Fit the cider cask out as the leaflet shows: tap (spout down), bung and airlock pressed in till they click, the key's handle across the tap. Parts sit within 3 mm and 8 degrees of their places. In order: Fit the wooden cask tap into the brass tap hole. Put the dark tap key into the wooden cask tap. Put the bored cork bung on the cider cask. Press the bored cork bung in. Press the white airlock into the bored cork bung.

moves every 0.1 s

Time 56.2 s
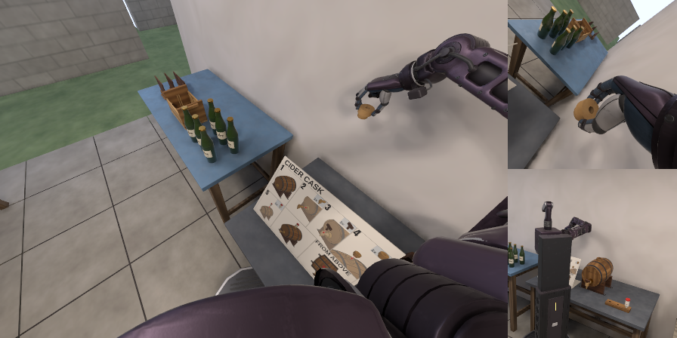C554 R588577364510599509436500577034t513515605i520562605m505562605r492535547l481536542e606538278

B480509474
B469515460
B461520447
B453524437
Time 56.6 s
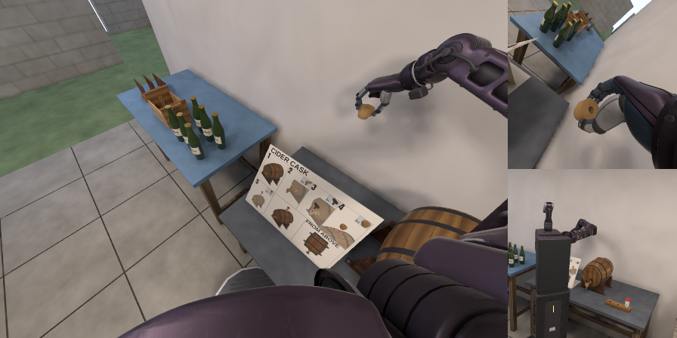C554 R588577364510599509436500577034t513515605i520562605m505562605r492535547l481536542e606538277

B449526431
B445528426
B444529424
B445529425
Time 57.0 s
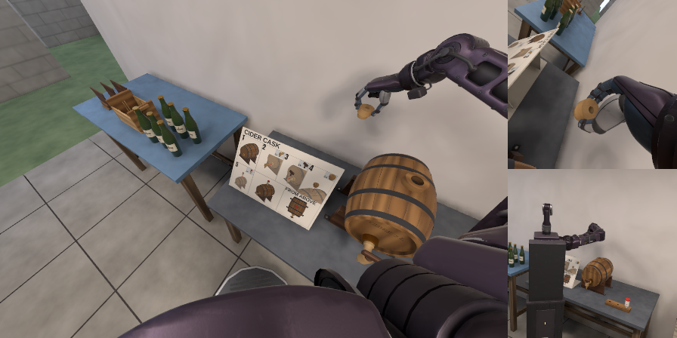C554 R588577364510599509436499577034t513515605i520562605m505562605r492535547l481536542e604538285

B447528428
B452525435
B459521444
B467516456
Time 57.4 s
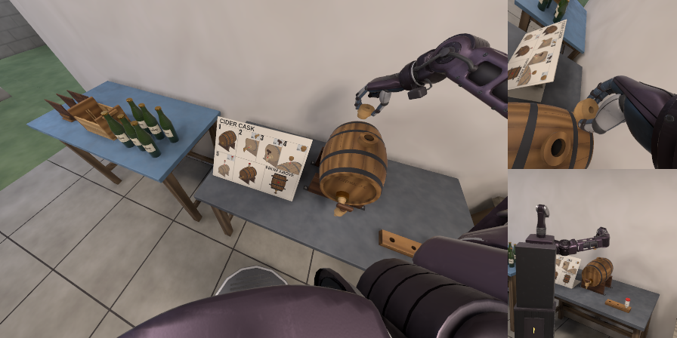C554 R588576365510599509436499577034t513515605i520562605m505562605r492535547l481536542e605538284

B477511470
B487506483
hold
hold
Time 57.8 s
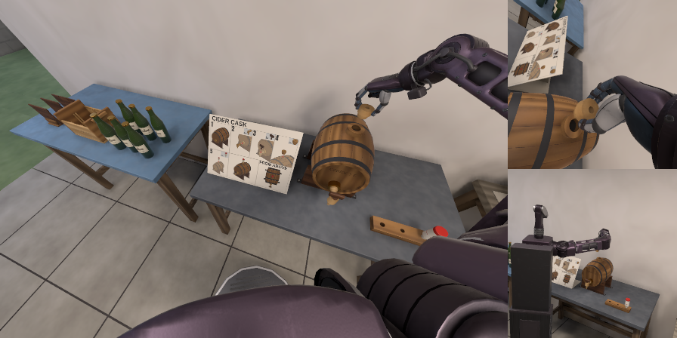C554 R588577365510599509436499577034t513515605i520562605m505562605r492535547l481536542e606538279

hold
hold
hold
R505508506500507500500
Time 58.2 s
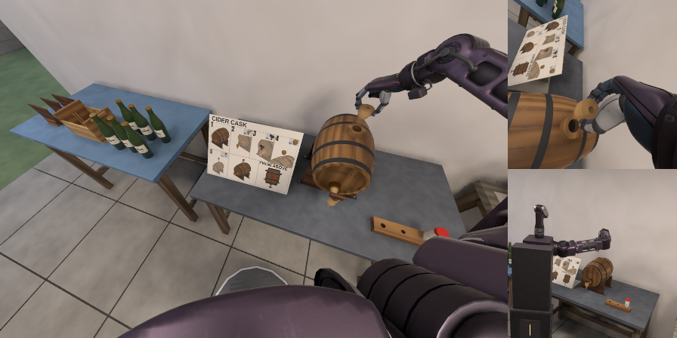C554 R588577365510599509437499577034t513515605i520562605m505562605r492535547l481536542e606538279

R513519517500515500500
R517529522500518499500
R515531520500516499500
R509525512501510499500
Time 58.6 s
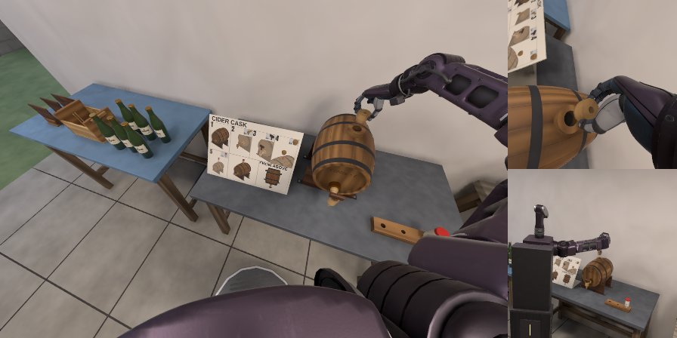C554 R594586371512599506453500588034t513515605i520562605m505562605r492535547l481536542e603539283

R503515504501505500500
R500506499
hold
R499501498
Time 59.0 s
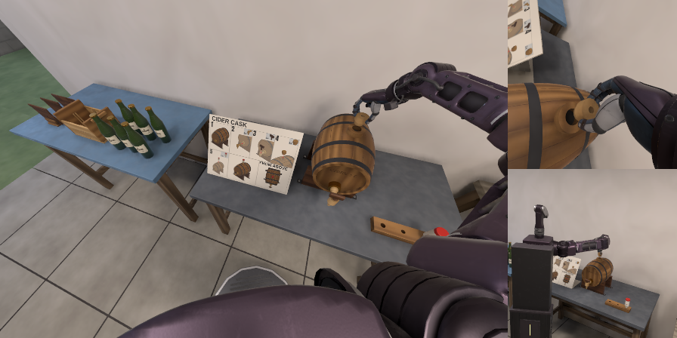C554 R595591373512599506457499590034t513515605i520562605m505562605r492535547l481536542e603540284

hold
hold
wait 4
R498498499
hold
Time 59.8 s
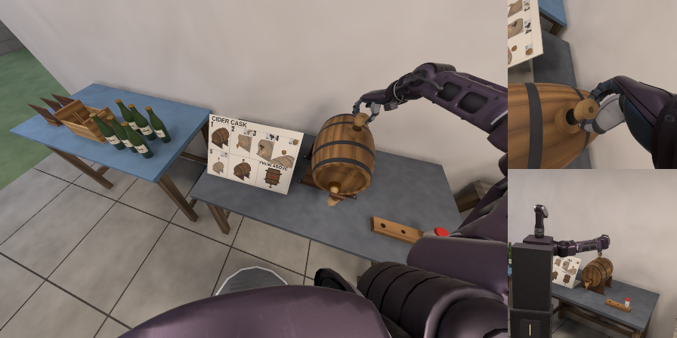C554 R595591373512599506457499590034t513515605i520562605m505562605r492535547l481536542e603540284

hold
hold
R500504498499500500500
R501508496
R501510496499500500500
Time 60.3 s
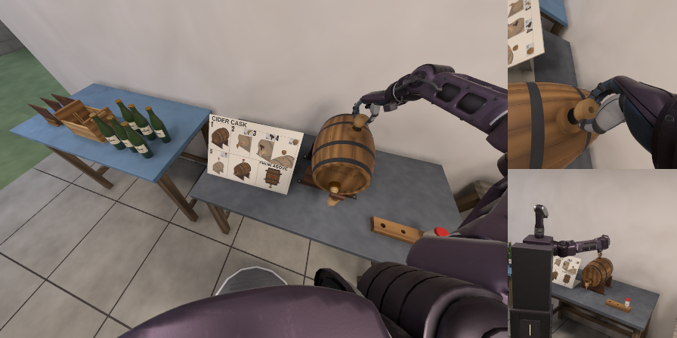C554 R595592372512599505457500590034t513515605i520562605m505562605r492535547l481536542e603541284

R500509497499500500500
R499509498
R498510499
R499509499
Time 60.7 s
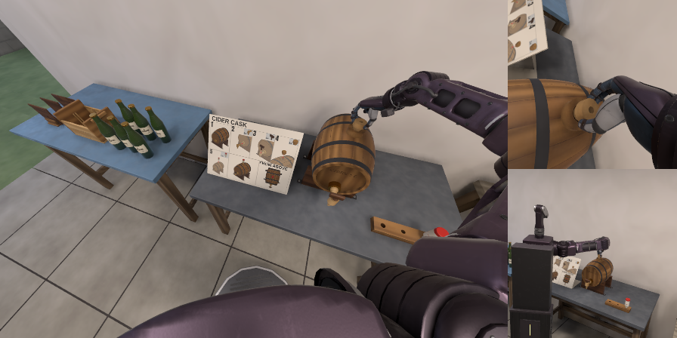C554 R595596372512599504457501590034t513515605i520562605m505562605r492535547l481536542e603542284

R499507499
hold
hold
hold
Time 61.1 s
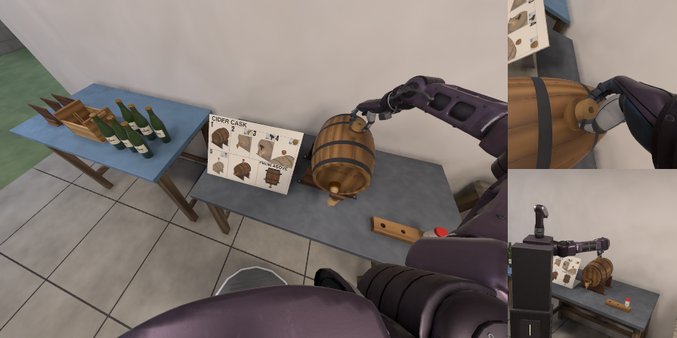C554 R595598372512599504457501590034t514515605i520562605m505562605r492535547l481536542e603543284

Rt500510498i500495499m500496499
Rt501500500i500499500m500499500
Rt500498500i500502500m500502500
Rt500496500i500504500m500504500
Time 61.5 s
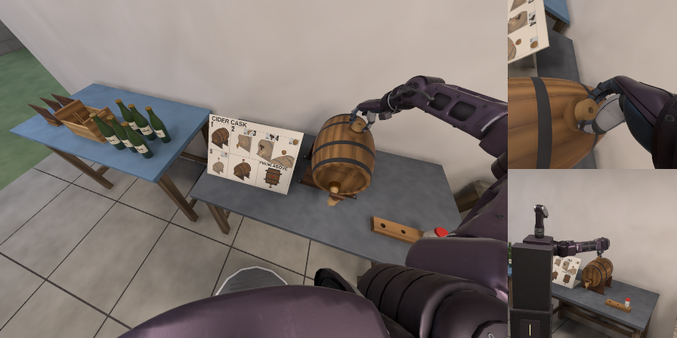C554 R595598372512599504457501590038t514512605i520563605m505563605r492535547l481536542e603543284

Rt499495500i500507500m500507500r500500501l500500501
Rm500506500r500499505l501498503
Rt499498500r500500504l501498505
Rm500501500r500499503l500499503
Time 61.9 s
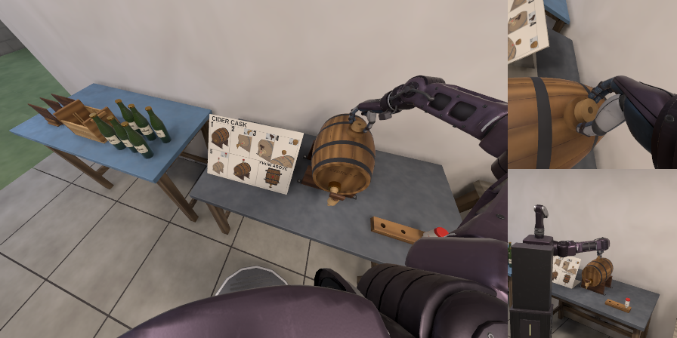C554 R595598372512599504457501590048t513508605i520569605m505570605r492535551l482534546e603543284

Rr500500502l500498503
Rl500499502
Rr500500502l501499502
hold
R499495499499500502500r500500502l500500501
R500489499497500507500l500500501
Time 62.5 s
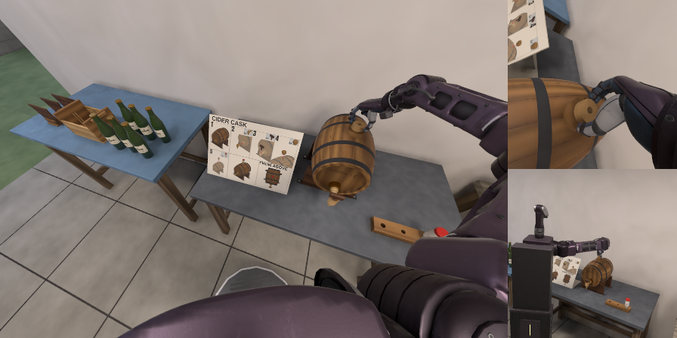C554 R595597372510599503457501590048t513508605i520569605m505569605r492534554l482533549e603543284

R503486495496500509500
R507488486496500508500r500499501
R508494482
R506501483
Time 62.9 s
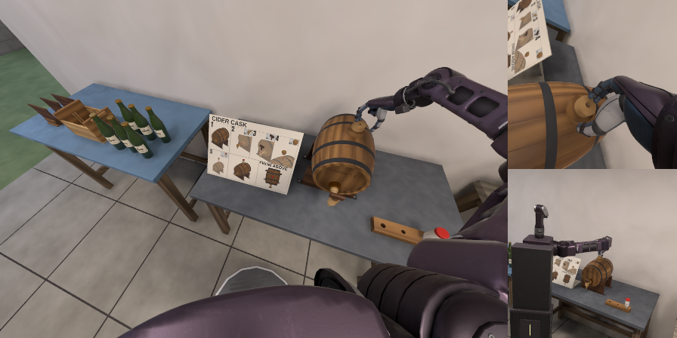C554 R598594367501600499457501590048t513508605i520569605m505569605r492534555l482532550e604543282

R503507489
R501511495
R499513498
R500516499
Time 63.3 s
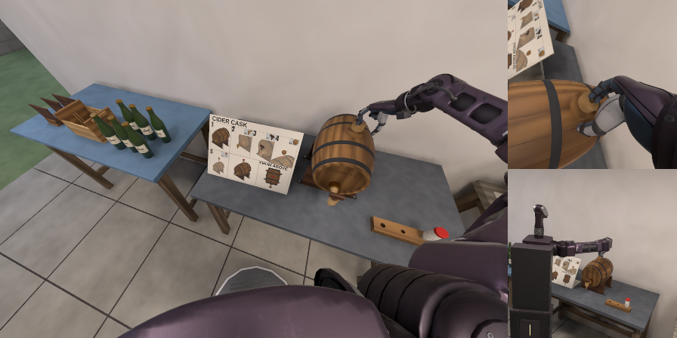C554 R599595366500600502457499590048t513508605i520569605m505569604r492533555l482532550e606544281

R500517499
Ri500501501m501501502
hold
hold
R500503499t500496500i500507501m501507502
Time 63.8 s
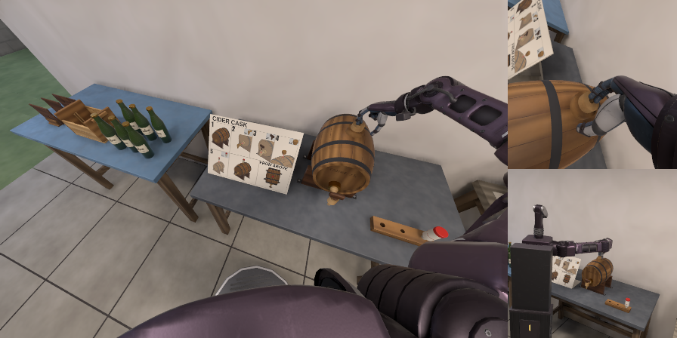C554 R599596367499600503457497590048t513508605i520569605m505569604r492533555l482532550e607545281

R500489499496500499500i500508501m501508502
R500473500501501503500t500496500i500508501m501508502
R500462500508502507500i500502500m500503500
R501470497517505513500i500498500m500499499
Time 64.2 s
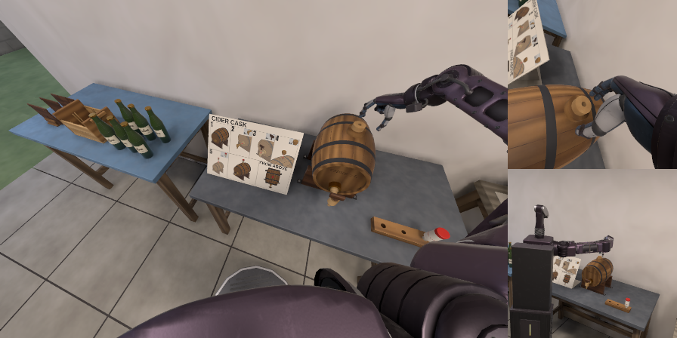C554 R599589365497600503458496591060t513505605i520578606m506577607r492533555l482532550e607543276

R504484496523508518500m500497499
R511497494526512520500
R518502493525517520500
R525507489521523518500
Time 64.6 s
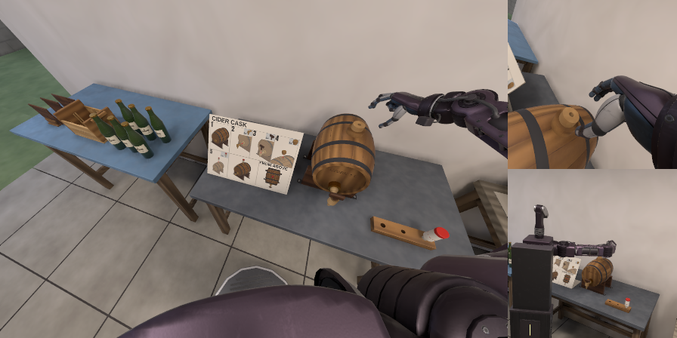C554 R602584365475589539479456587058t513504605i520575606m506575606r492533555l482532550e613548263

R532511485516528517500
R538518480511531514500
R542524475506534513500
R543529472501534512500e500527468
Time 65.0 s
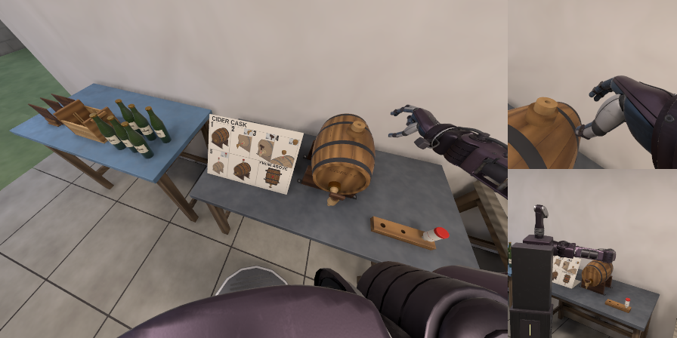C554 R617590359480575563524441577058t513504605i520575606m506575606r492533555l482532550e615555249

R543532469497534510500e499519474
R543533467494533508500e499509480
R542533465492532508500e500502486
R540533462489529507500e500498489
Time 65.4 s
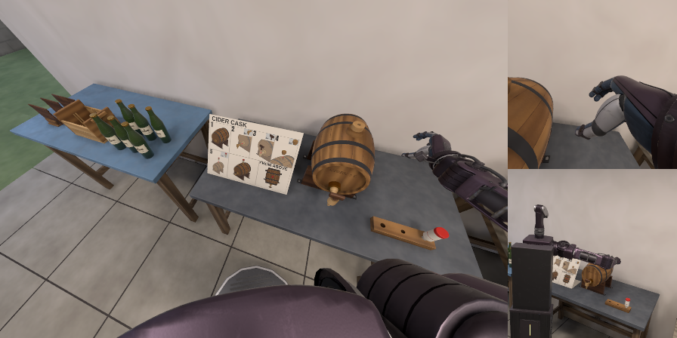C554 R635603346499578563562452561058t513504605i520575606m506575606r492533555l482532550e615560240

R537533461487528507500e501494495
R535534459486527507500
R533533458485525507500
R532533456484524507500e502483508
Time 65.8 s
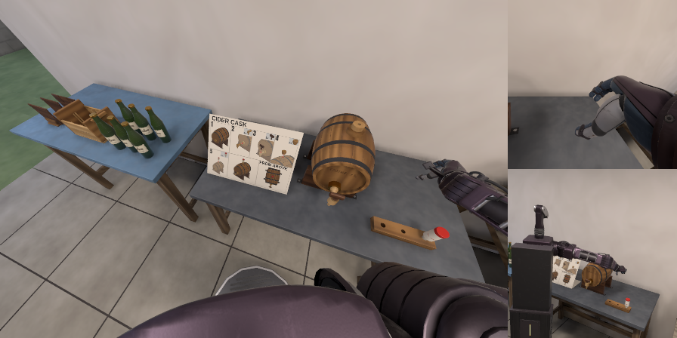C554 R650617329510588546586469541058t513504605i520575606m506575606r492533555l482532550e615558238

R530532455483524508500e502481513
R528532454483523509500e502483518
R526532452482522510500
R524531452482521510500
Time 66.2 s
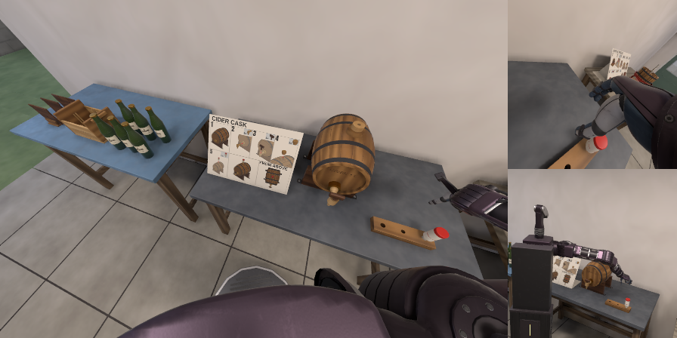C554 R661630310509597521598487517058t513504605i520575606m506575606r492533555l482532550e616552243

R523530453483520510500e500496527
R518528463486516508500e497500532
R511527475490511505500
R504519489495505502500
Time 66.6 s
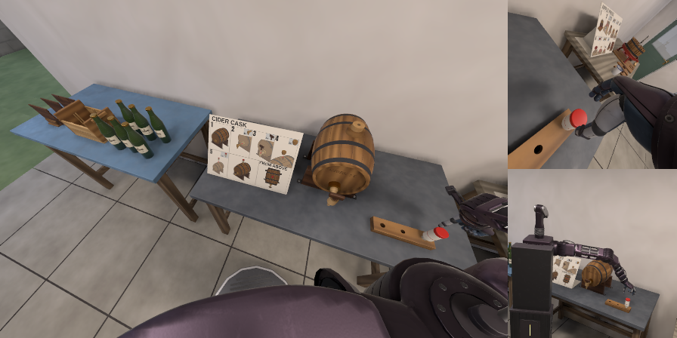C554 R669643294500600502600500496058t513504605i520575606m506575606r492533555l482532550e615553253

R501512496
R499505499
hold
hold
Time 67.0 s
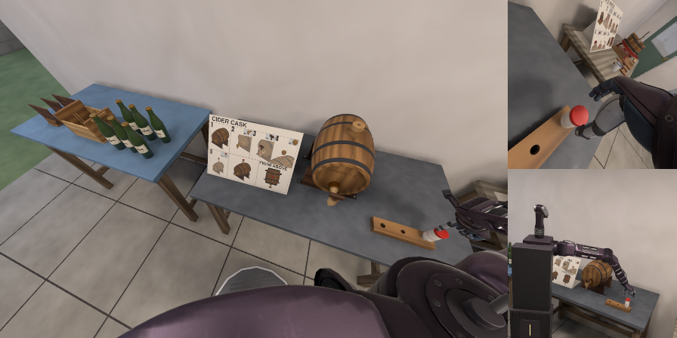C554 R669646292500600500600500495058t513504605i520575606m506575606r492533555l482532550e614554257

hold
hold
hold
R498500501
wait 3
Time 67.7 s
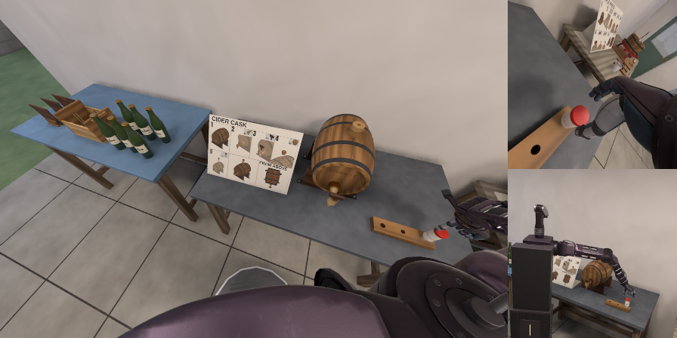C554 R669646293500600500600500495058t513504605i520575606m506575606r492533555l482532550e614554257

R499509499
R499519499
R499526500
R499525500e490521519
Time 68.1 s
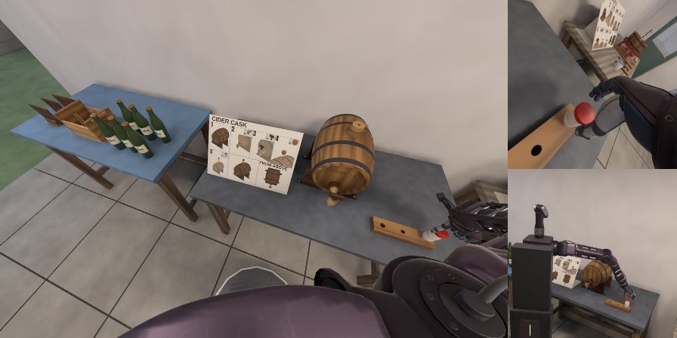C554 R669653293500600500600500495058t513504605i520575606m506575606r492533555l482532550e612558263

R498519500e493520512
R498512499e495514505
R498505500
hold
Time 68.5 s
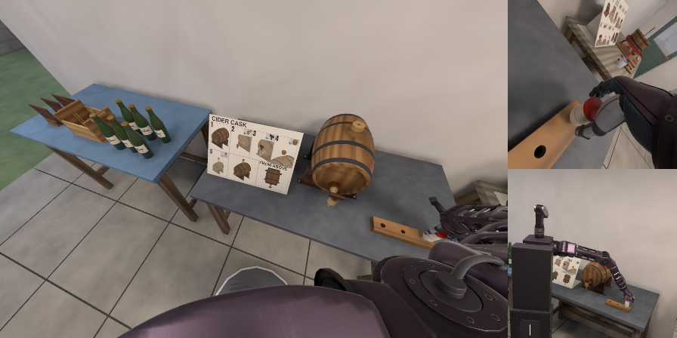C554 R669658293500600500600500495058t513504605i520575606m506575606r492533555l482532550e610564266

hold
R498499499t500504500i500497500m500495500
hold
R498499499t500504500m500495500
Rt500504500i500497500m500495500
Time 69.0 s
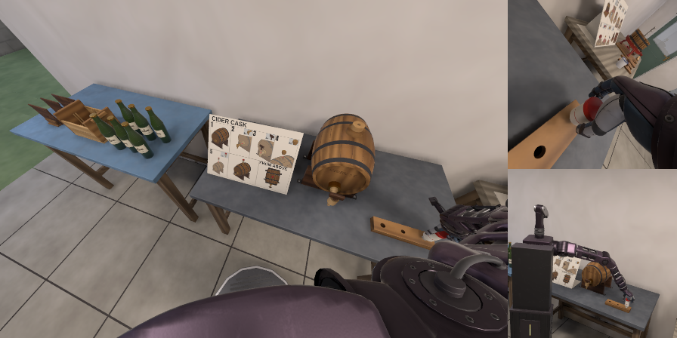C554 R669659292500600500600500495051t513507605i520572606m506570606r492533555l482532550e610564266

Rt500504500m500494500
Ri500497500m500494500
Rt500504500i500497500m500494500
Rt500504500i500496500m500494500
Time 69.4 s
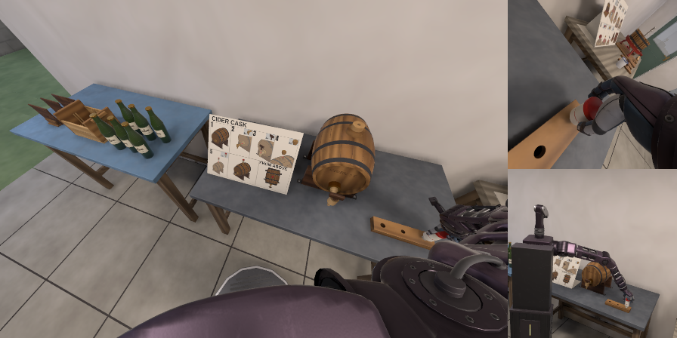C554 R669659292500600500600500495042t513511605i520569606m506563606r492533555l482532550e610564266

Rt500504500i500496500m500494500
Rt500504500i500495500m500494500
Rt500501500i500494500m500499500
Rt500499499i500494499
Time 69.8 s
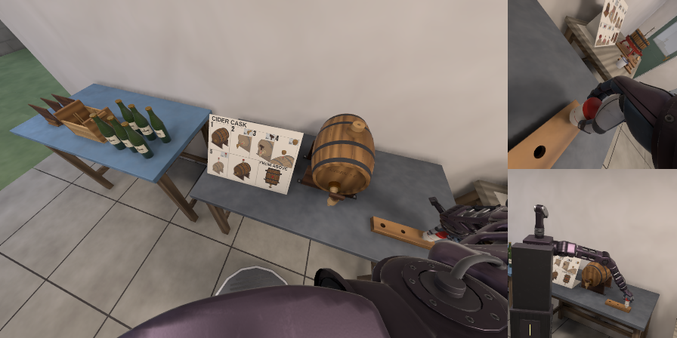C554 R669658292500600500600500495035t513514605i520563606m506559606r492533555l482532550e610564266

Ri500493500m500500499
Ri500494500
Ri500495500
Rt500502500i500498499m500499499
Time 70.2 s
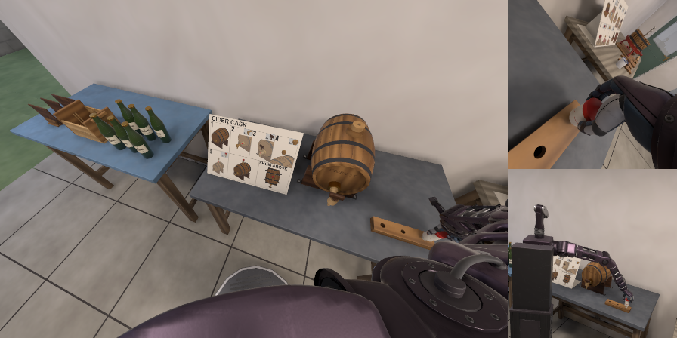C554 R669659292500600500600500495033t513512604i520557606m506559605r492533555l482532550e610564266

Rt500508500i500497499m500496499
Rt500511499i500497499r500500498l500500498
R498497500l501500498
R498487499t501510499i499495499m499495499r500500497
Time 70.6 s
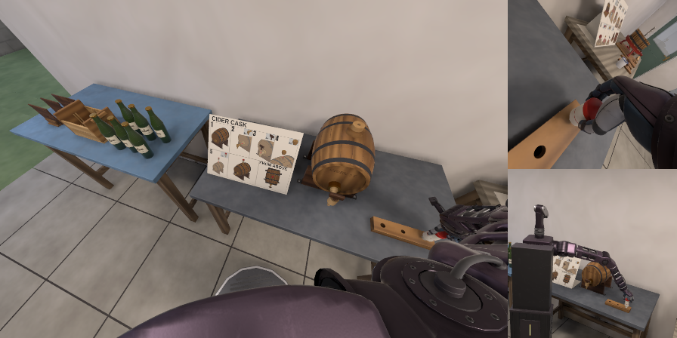C554 R669658292500600500600500495031t513514604i520557605m506558605r492533554l482532548e610563266

R498475500t501512499i499494499m499494498l501501498
R496464502500498500500t501512498i499493498r500500498
R492459505500496500500t501514498i499492498m500492498r500500498l500500498
R482457516500490500500t501516497i499491498m500491497r500500498l500500498
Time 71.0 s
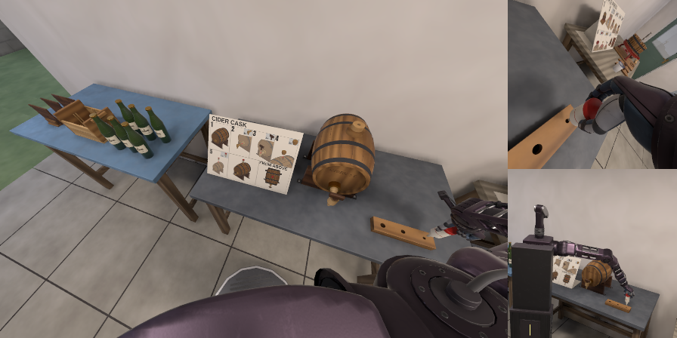C554 R668646293500600500600500497030t513514604i520556605m505558605r492533551l483533546e614554257

R472457528500484500500t501518497i499491498r500500498
R464458538500479500500t502520496i499490498m500490497r500500498l500500498
R461459542500477501500i498490497r500501498l500501498
R459459544500476501500
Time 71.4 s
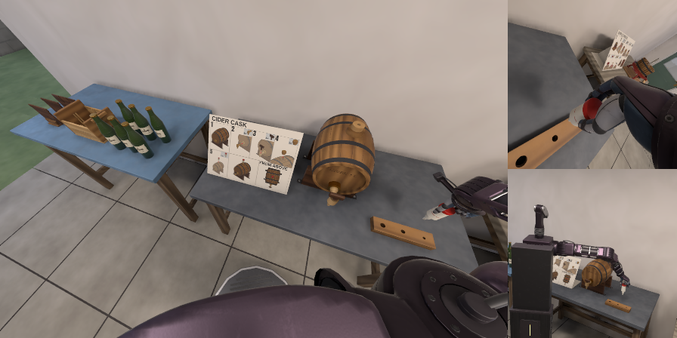C554 R656630306500600500598500522029t513515605i520556606m506557606r492534549l482533544e616548247

R458460543500476500500m499490496
R458461543500476500500
R459460543500476501500r499501499l500501500
R459460543500477501500
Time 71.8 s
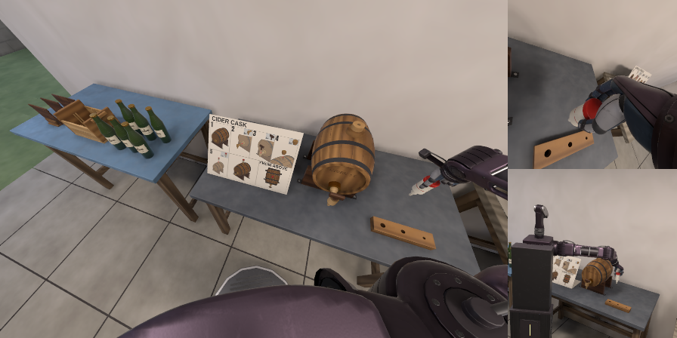C554 R641614323500600500585500552029t513514605i520555606m505557605r492534548l482534543e616546247

R459460543500477500500
R459460543501476500500
R459461542500476500500
R459460542500476500500
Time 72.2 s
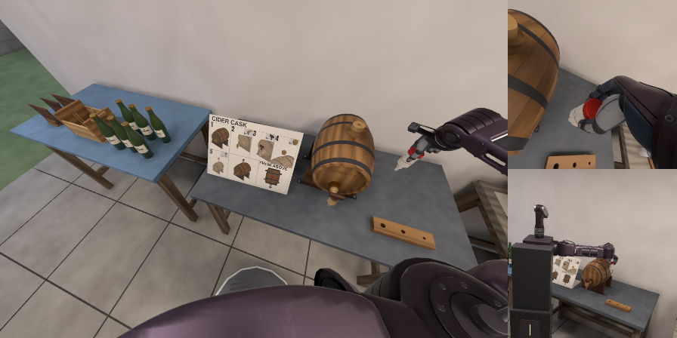C554 R625598340501600500564500577029t513514605i520555606m505557605r491535548l482535543e615547254

R460460542500477500500
R460460543501477501500
R459460543501476501500
R459460542500476500500t500520495i499491497r500501499
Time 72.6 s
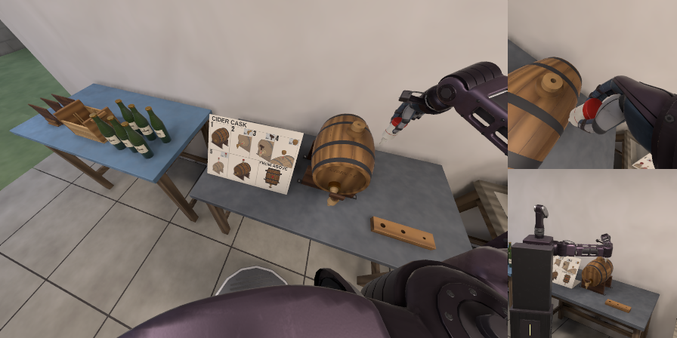C554 R609583357500600500537500593029t513514605i520555606m505557605r491535548l482535543e611548269

R460462540500477499500
R466473534500481500500
R474486525501486500500
R486498513501492500500
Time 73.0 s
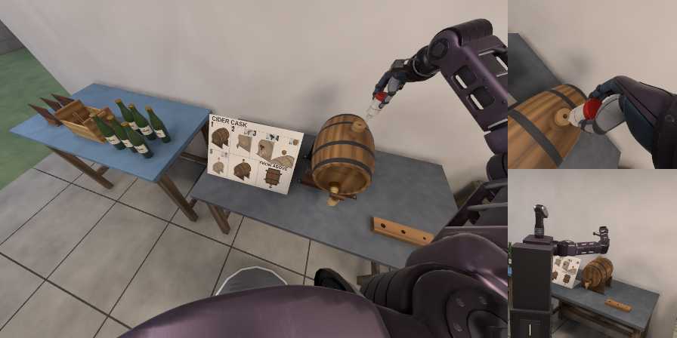C554 R596572370500600499511501599029t513514604i520555605m505557605r491536547l482535543e604547283

R495504504t500514498i499494499m500493498
R499505499
hold
hold
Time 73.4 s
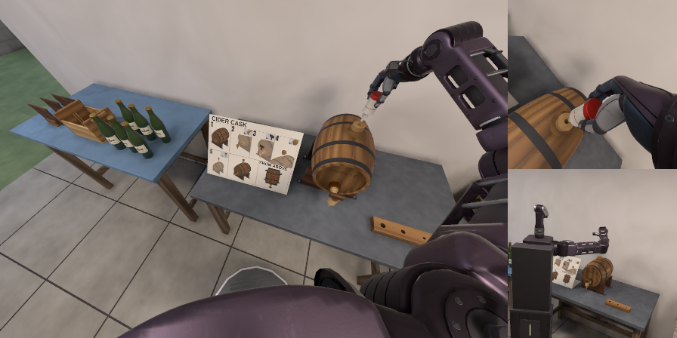C554 R595573372500600500508500600030t512514605i520556606m505557606r491536547l482535543e603547285

R499500499
R499500499
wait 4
R499499498
hold
hold
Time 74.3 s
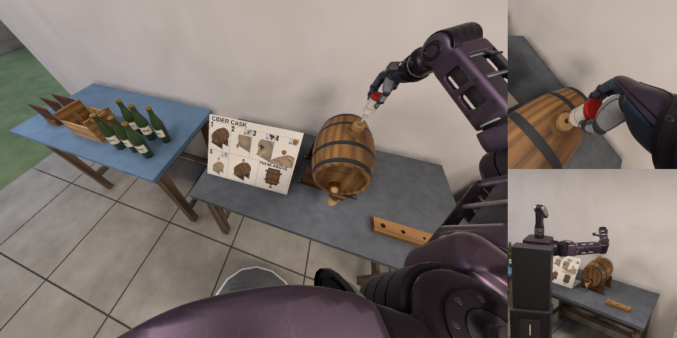C554 R595574372500600500508500600030t512514605i520556606m505557606r491536547l482535543e603548284

hold
R499504499499500499500
R498508500
R498510500499500499500
R498509500
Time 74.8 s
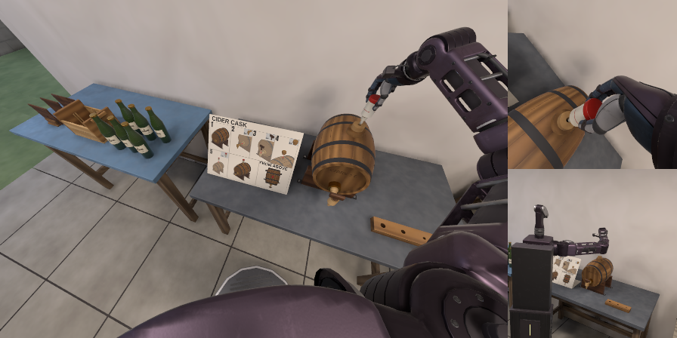C554 R595576372501600499508501600030t512514605i520556606m505557606r491536547l482535543e603548285

R499509499
R499510499
R499510499
R499508499
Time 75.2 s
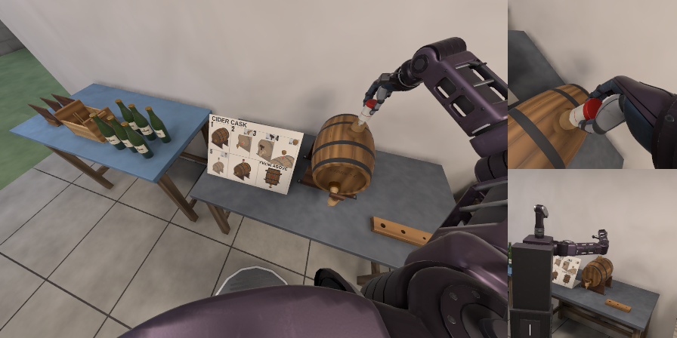C554 R595580372501600499508501600030t512514605i520556606m505557606r491536547l482535543e603550284

R499505499e502495499
hold
hold
hold
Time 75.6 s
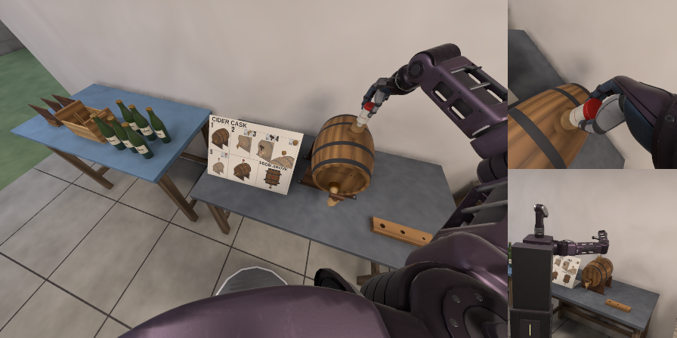C554 R595583372501600499508501600030t512514605i520556606m505557606r491536547l482535543e604549284

hold
R499500499t502521495i499490497m500489495
R499502498t502526493i499488496m500487494
R499505498t502527492i498487496
R499508499t503530491i498485496m500485494
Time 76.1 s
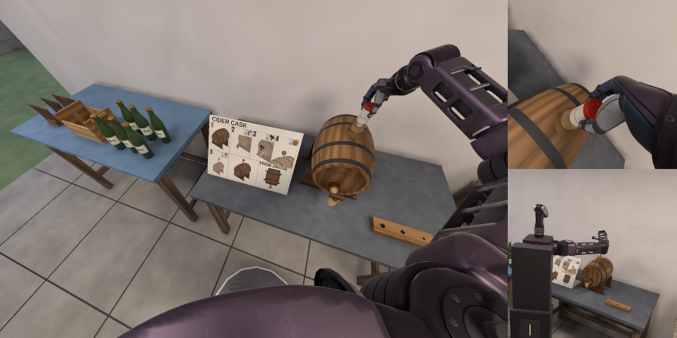C554 R595583372501600499508501600028t512515604i520555605m505557605r491536547l482535543e604549284

R499511499t503533489i498484495m499483493
R500513499t504535487i498482494m499481492
R500513500t504537486i497481493
R501513500
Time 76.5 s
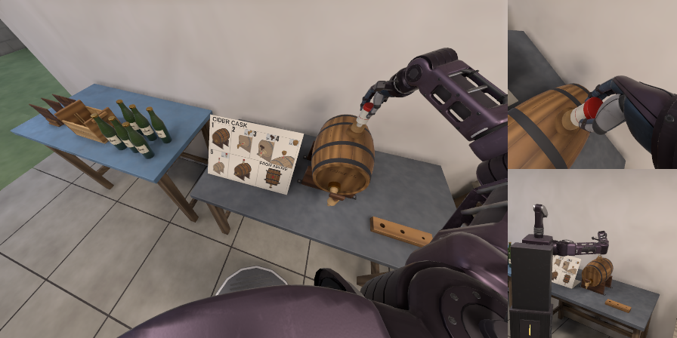C554 R595584373501600501508499600027t513516604i521555606m506557605r491536547l482535543e604550284

hold
hold
R500509500
R500505499
R500500499
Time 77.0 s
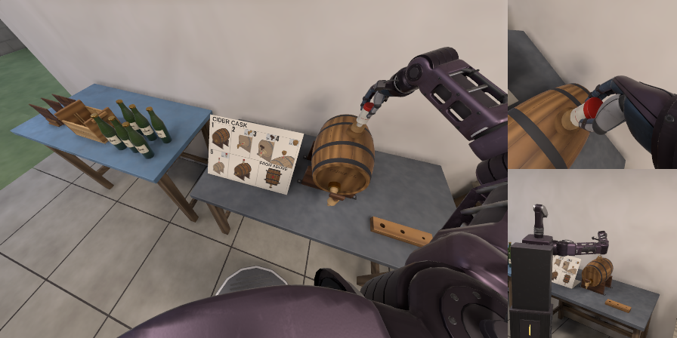C554 R595583373501600500508500600028t513516604i521555606m506557605r491536547l482535543e604550284

R500496499
R499495499
hold
hold
